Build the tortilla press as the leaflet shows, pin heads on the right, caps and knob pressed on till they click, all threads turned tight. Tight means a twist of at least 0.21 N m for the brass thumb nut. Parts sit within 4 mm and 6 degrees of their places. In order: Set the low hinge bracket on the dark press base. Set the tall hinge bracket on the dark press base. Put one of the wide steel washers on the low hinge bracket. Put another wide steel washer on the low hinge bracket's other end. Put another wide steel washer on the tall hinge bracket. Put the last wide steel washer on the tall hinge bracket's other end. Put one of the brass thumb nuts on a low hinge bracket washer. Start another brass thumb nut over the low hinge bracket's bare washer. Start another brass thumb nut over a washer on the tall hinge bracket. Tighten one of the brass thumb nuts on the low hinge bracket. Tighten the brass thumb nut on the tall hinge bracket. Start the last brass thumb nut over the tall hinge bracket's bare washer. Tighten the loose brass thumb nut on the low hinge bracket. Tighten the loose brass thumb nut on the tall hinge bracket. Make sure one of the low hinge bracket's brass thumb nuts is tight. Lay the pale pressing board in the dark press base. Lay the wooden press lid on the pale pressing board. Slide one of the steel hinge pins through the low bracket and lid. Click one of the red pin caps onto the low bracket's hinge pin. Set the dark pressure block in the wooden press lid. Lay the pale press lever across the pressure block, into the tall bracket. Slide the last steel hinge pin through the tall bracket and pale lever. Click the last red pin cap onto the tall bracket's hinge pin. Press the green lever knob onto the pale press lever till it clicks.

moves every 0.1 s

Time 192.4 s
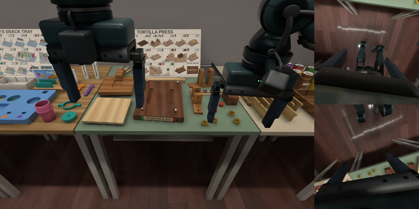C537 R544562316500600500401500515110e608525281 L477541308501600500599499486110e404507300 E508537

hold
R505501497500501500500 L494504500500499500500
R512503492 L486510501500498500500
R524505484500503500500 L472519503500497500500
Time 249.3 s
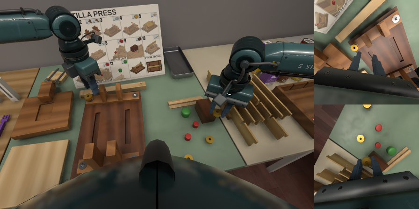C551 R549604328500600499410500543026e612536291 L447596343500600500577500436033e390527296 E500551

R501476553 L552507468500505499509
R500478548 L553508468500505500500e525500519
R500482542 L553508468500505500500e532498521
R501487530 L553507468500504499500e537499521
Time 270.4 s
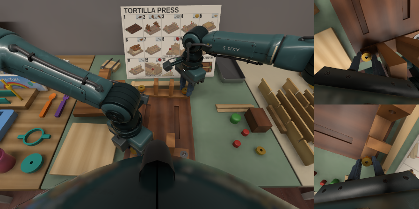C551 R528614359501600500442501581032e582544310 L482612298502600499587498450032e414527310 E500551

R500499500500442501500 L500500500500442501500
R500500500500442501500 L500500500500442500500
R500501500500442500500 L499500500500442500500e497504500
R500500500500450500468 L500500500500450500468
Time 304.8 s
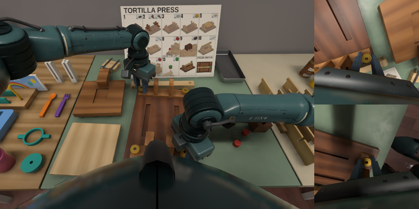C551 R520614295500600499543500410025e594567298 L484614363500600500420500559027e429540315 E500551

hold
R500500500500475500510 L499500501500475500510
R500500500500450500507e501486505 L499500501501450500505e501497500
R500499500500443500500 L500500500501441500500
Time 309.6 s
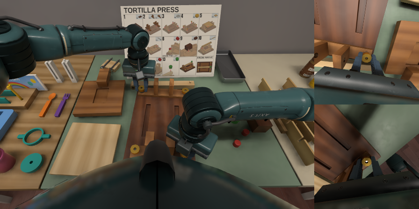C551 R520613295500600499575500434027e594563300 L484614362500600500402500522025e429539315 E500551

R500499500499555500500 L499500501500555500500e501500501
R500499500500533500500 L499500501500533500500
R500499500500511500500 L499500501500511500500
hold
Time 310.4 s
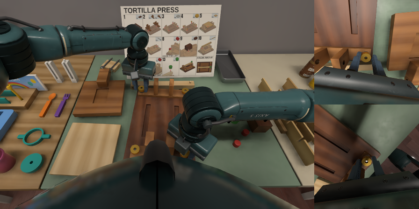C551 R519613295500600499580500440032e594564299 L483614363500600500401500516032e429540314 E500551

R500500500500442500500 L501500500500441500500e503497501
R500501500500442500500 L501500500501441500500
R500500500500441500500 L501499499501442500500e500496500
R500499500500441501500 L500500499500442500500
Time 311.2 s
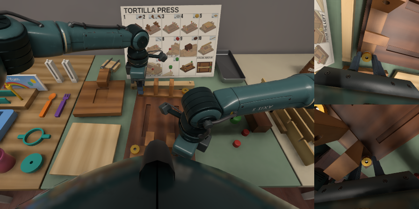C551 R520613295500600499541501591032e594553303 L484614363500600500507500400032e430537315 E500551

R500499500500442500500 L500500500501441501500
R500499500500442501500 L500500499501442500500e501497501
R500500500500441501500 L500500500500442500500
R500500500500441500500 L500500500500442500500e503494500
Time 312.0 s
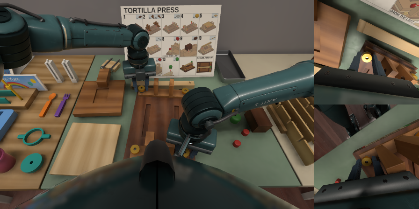C551 R520613295500600499402500520032e592544305 L484614363500600500596500529032e431534315 E500551

R500500500500442500500 L500499500501442500500e504493501
R500500500500441500500 L500500500501442500500
R500499500500441500500 L500500500500442500500
R500500500500442500500 L500500500500442500500e504494500
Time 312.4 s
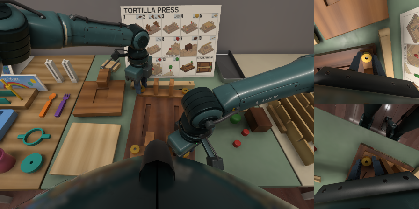C551 R520613295500600499423499436032e592540306 L484614363500600500538500593032e432531315 E500551

R500500500500450500468 L500500500501450500468
R500500500500491500500 L501499500500491500500
R500500500500536500500 L500500500500535500500e498503500
R500500500499555500500 L500500500500555500500
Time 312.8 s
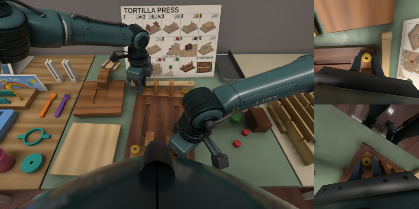C551 R520613295500600499426499433025e591540306 L484614363500600501534499594027e433530315 E500551

R500500500499558500500e500506499 L500500500499559500500
R500500500500559500500 L500500500499558500500e498505500
R500500500500559500500 L500500500499558500500
R500500500500559500500 L500500500499559500500e499503500
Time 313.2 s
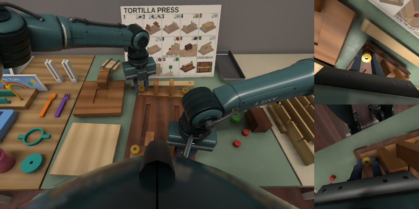C551 R520613295500600499404500527025e592543306 L484614363500600501598500522027e431533315 E500551

R500500500500558500500 L500500500499559500500
R500500500500558500500 L499500500499558500500
R500500500500559500500 L499500500499558500500e499504500
R500500500500559500500 L499500500500558500500
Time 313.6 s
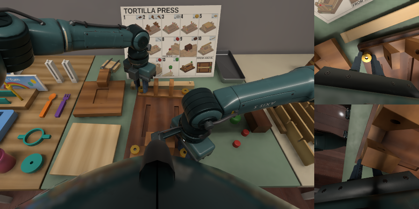C551 R519614295500600499462500592025e593548304 L484614363500600500578500437027e431536315 E500551

R500500500500558500500 L499500500500558500500
R500500500499558500500e501508498 L499500500500559500500e499503500
R500500500499558500500 L499500500499559500500
R500500500500559500500 L499500500499558500500
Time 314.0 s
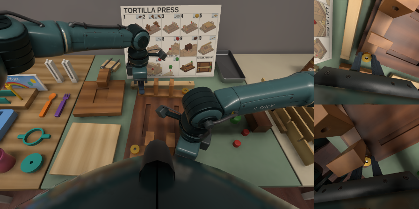C551 R519613295500600499548501588025e594552303 L484614363500600500499500400027e430537315 E500551

R500500500500559500500 L498500500499558500500e498502500
R500500500499558500500 L498500500500558500500
R500500500499558500500 L499500500500558500500e500500501
R500500500500559500500 L499500500499559500500
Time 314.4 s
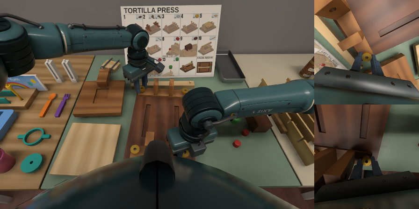C551 R520614295500600499598500517025e594557302 L484614363500600501421501438025e430538315 E500551

R500500500500559500500 L500501499499559500500
R500500500500558500500 L500501499499558500500e500503500
R500500500499558500500 L500501499499558500500
R500500500499559500500 L499501499499559500500e500500500
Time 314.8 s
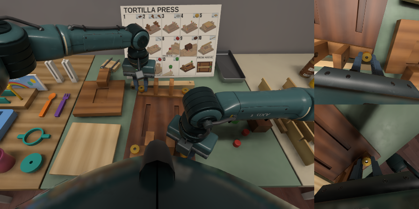C551 R519613295500600499582500443025e594563300 L484613363500600501401500512025e429539315 E500551

R500500500500555500500 L499501499499554500500
R500500500500533499500 L499501499499533500500
R500500500500511499500 L498500499499512501500
hold
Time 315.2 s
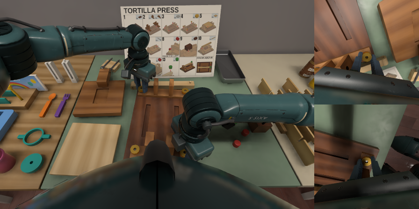C551 R519614295500600499542499409025e594567298 L484614363500600501420500561025e429540315 E500551

hold
R500500500500475500510 L498500499500474500510
R500500500500450500507e501487505 L498500499500449501507e500498500
R500500500500442500500 L499500499500442501500
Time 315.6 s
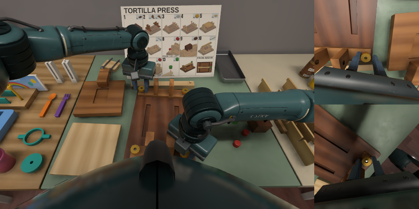C551 R520614295500600499572500431032e594564299 L483614363500600501404500527035e429540315 E500551

R500499500500442500500 L501500500500442500500e501497500
R500500500500442500500 L501500500500441500500
R500500500500441500500 L501499500501441500500e501495500
R500499500500442500500 L500500500501442500500
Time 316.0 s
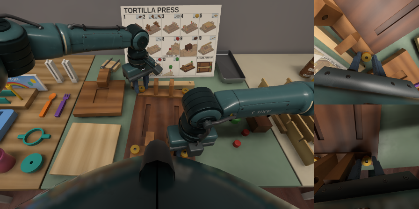C551 R520614295500600499597500524032e594559301 L484614363500600501426501433032e429538315 E500551

R500500500500442500500 L500500500500442500500
R500500500500441500500e500487504 L500500500500442500500e503497500
R500500500500442501500 L500500500500442501500
R500500500500442501500 L500500500500442500500e502495500
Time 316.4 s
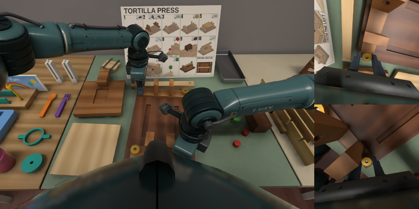C551 R520614295500600499542501591032e594554303 L484614363500600500506500400032e430537315 E500551

R500500500500442500500 L500500500500442500500
R500499500500442500500 L500499500501441500500
R500500500500441500500 L500500500501441500500e502497501
R500500499500441500500e499489503 L500500500500442500500
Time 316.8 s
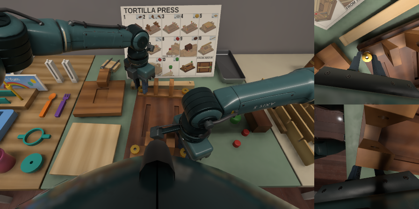C551 R520613295500600499455501589032e593549304 L484614363500600501582500443032e430535315 E500551

R500499500500442500500 L500500500500442500500
R500499500500442500500 L500499500500442500500e502495500
R500500500500442500500 L500500500500442500500
R500500500500442500500 L501500500501442501500e504494500
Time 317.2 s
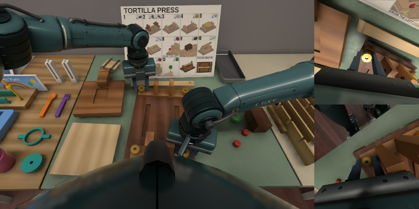C551 R520613295500600499405500532032e593545305 L484614363500600500599500517032e431534315 E500551

R500500500500442500500e498489502 L500500499501442501500
R500500500500442500500 L500499500501442500500
R500500500500441500500 L500500500500441499500
R500500500500441500500 L500501500500441500500e504496500
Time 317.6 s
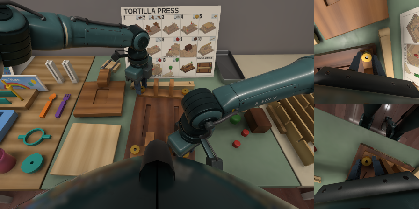C551 R520614295500600499423499436032e592541306 L484614363500600500538500593032e432532315 E500551

R500500500500450500468 L500500500500450500468
R500500500500491500500e498495501 L501499500500490500500
R500500500500534500500 L500500500500532500500
R500500500500554500500 L500500500500551500500e498503500
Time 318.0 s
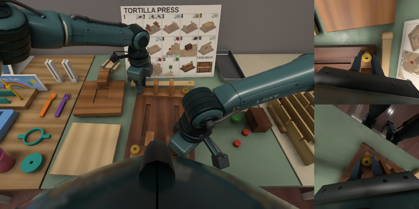C551 R520613295500600499426499433027e591539306 L484614363500600500532500595027e433531315 E500551

R500500500500557500500 L500500500500554500500
R500500500499557500500 L500500500500554500500
R500500500499557500500 L500500500499554500500e499504500
R500500500500557500500 L500500500499554500500
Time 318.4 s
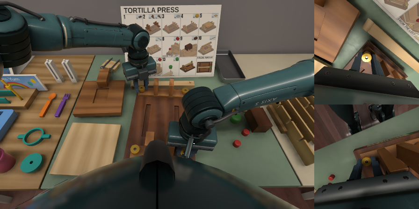C551 R520613295500600499401500514027e592543305 L484614363500600501591500541027e432533315 E500551

R500500500500557500500 L499500500499554500500
R500500500500557499500e501507499 L499500500499554500500e498504500
R500500500500557499500 L499500500499554500500
R500500500500557500500 L499500500499554500500
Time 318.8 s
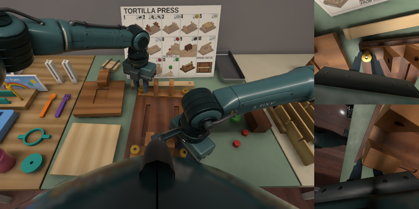C551 R519614295500600499456501590027e593548305 L484614363500600500587500451027e431535315 E500551

R500500500500557500500 L499500500499553500500e498503499
R500500500500557500500 L499500500500553500500
R500500500500557500500e501508498 L499500500500554500500e499501500
R500500500499557500500 L499500500499554500500
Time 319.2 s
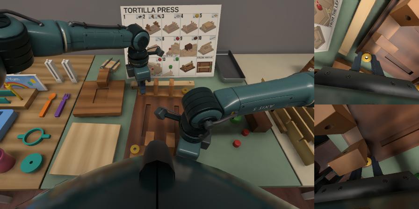C551 R519613295500600499541501591027e594552303 L484614363500600501523501403027e430536315 E500551

R500500500499557500500 L499500500499554500500
R500500500500557500500 L499500500499554500500e498502500
R500500500500557500500 L499500500499554500500
R500500500500557500500 L499500500499554500500
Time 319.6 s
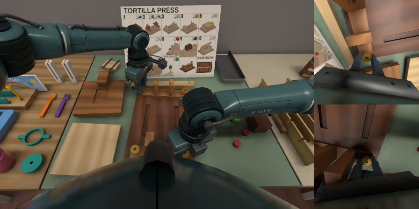C551 R519614295500600499593501537027e594557302 L484614363500600501452501412027e429538315 E500551

R500500500499557500500e500509497 L499500500499554500500e500501500
R500500500499557500500 L499500500499554500500
R500500500500557500500 L499500500500553500500
R500500500500557499500 L499500500500553500500e499502500
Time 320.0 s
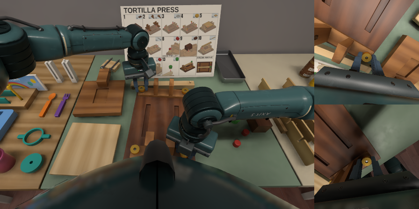C551 R519613295499600499588500453027e594562300 L484614363501600500403501475027e429539314 E500551

R500500499500553499500 L499500500500551500500
R500500500500533500500 L499500500500532500500
R500500500500512500500 L499500500500511501500
hold
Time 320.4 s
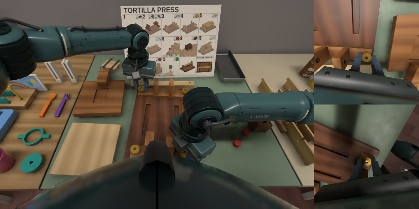C551 R520613295500600499554499416025e594565299 L484614363500600501403500524027e429540314 E500551

hold
R500500500500480500510
R500500500500459500507
R500499500500452500500e500486505
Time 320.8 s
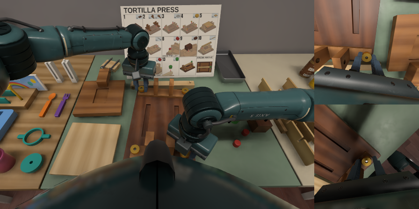C551 R520613295500600499583500444032e594563300 L484614363500600501403500524027e429540314 E500551

R500499500500451500500
R499500500500451500500
R500500500500457500468 L499500500500501500500
R500499500500486500500 L499500500500508500500
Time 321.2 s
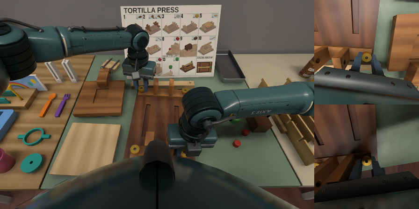C551 R520613295500600499600500504027e594559301 L484614363501600501403501526027e429540314 E500551

R500499500500516500500 L499500500500515501500
R500499500500528500500 L499500500500518501500e501497500
R500500500500528500500 L499500500499518500500
R500500500500518500500 L499500500500511500500
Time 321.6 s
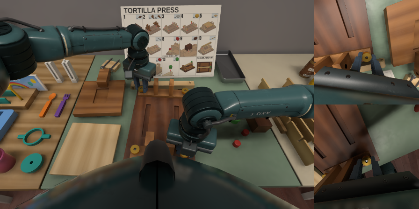C551 R519613295500600499596500472026e594561301 L484614363501600500412500548026e429540315 E500551

R500500500500508500500
hold
hold
R500500500500501500510 L499500500500501501510
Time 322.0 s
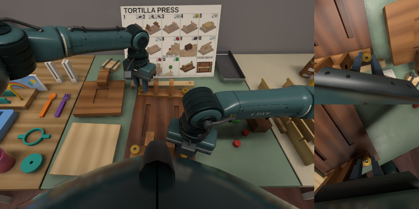C551 R519613295500600499594500466026e594561300 L484614363501600501414500550025e429540314 E500551

R500500500500501500506 L499500500500501501507
hold
L501500500500500500500
hold
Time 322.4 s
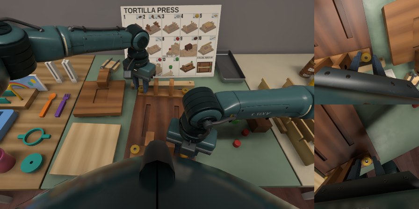C551 R520613295500600499594500465032e594561300 L484614363500600501414500551032e429540315 E500551

hold
hold
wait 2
L500490500
L500478500
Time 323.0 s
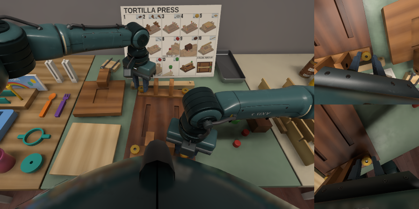C551 R520613295500600499594500465032e594561300 L484612363500600500414500551032e429539314 E500551

L500469500500499500500
L502466499500497500500
L512470499500490500500e509482501
L526477499500481500500
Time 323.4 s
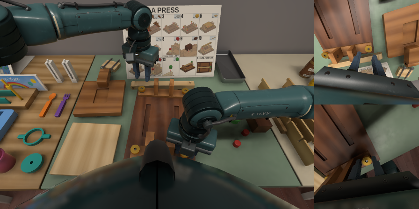C551 R520613295500600499594500465032e594561300 L488597363500600501409500541032e429532314 E500551

L544485498500473500500
L558491496500467500500
L564494495500465500500e562500498
L562495495500466500500e564501492
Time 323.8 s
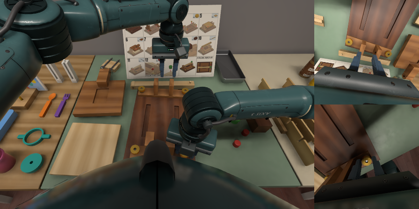C551 R520613295500600499594500465032e594561300 L509593361500600500400500499032e451531315 E500551

L552500496500471500500
L539508497500477500500
R500500500 L522521499501485500500
L508531500501491500500
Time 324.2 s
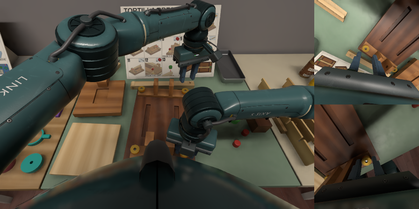C551 R520613295500600499594500465032e594561300 L527599360500600500407500462032e471536309 E500551

L502529501
L501520501
L500510500
hold
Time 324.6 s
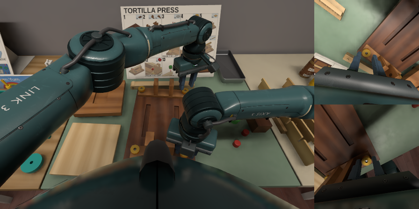C551 R520613295500600499594500465032e594561300 L528607360500600500408500460032e473542308 E500551

hold
hold
L500500500
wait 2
L500504501
L501508501501500499500
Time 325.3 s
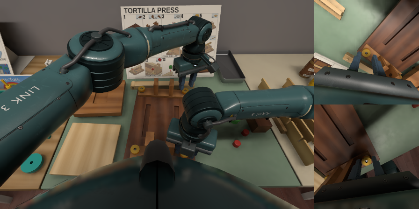C551 R520613295500600499594500465032e594561300 L528607360500600500408500460032e474542308 E500551

L501509500
L500509500
L500509500
L500508500
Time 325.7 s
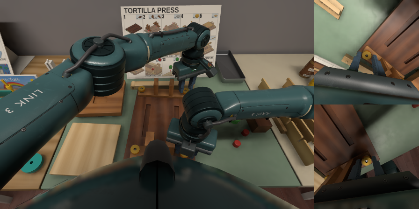C551 R520613295500600499594500465032e594561300 L528611360501600501408502461032e473544308 E500551

L500506500
L500505500
L500503500
hold
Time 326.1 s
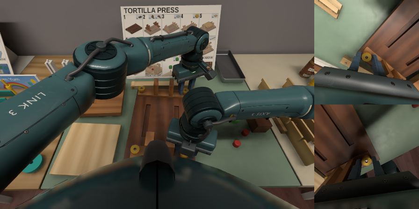C551 R520613295500600499594500465032e594561300 L528613360501600501408501461032e474546308 E500551

L500500500500500500468
hold
hold
hold
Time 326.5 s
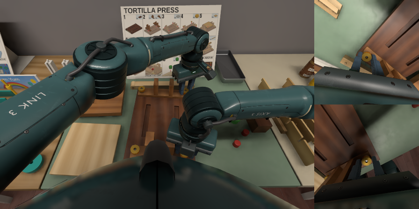C551 R520613295500600499594500465032e594561300 L528614360501600501408502461027e474546308 E500551

hold
hold
L500500500500515500500
L500500500500531500500
L500500500500536500500e501498500
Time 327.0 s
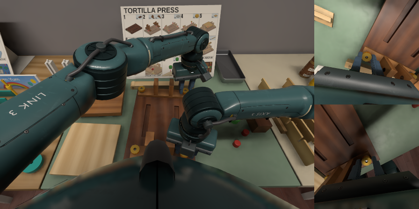C551 R520613295500600499594500465032e594561300 L528613360501600501401501489027e474546308 E500551

L500500500500534500500
L500500500500522500500
L500500500500508500500
hold
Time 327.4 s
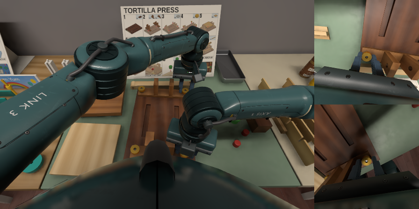C551 R520613295500600499594500465032e594561300 L528613360501600501401501514027e474545308 E500551

hold
L500500500500501500510
L500500500500501500505
hold
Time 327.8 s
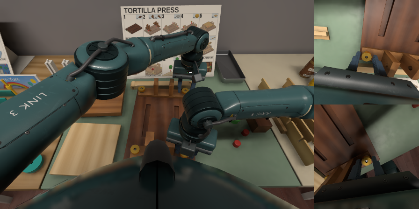C551 R520613295500600499594500465032e594561300 L528613360501600501401501515032e474545308 E500551

hold
hold
hold
L500490500
L500479500
